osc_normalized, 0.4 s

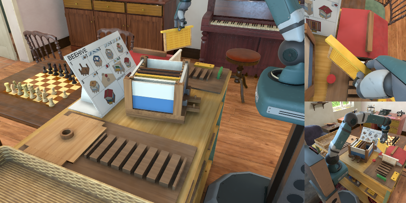R 538 -182 293, -50 34 -80, 66 -45 -60, 0, tips 24 76 98, 22 117 119, 5 40 64. Base. Camera 192 964 611, 35 -77 -53, -91 -42 0

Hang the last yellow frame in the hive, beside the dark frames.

[-0.019, -0.003, 0.020, -0.002, -0.003, 0.456, 1.00, 0.000, 0.000, 0.000, 0.000, 0.000, 0.000, 0.000, 0.000, 0.000, 0.000, 0.000, 0.000]
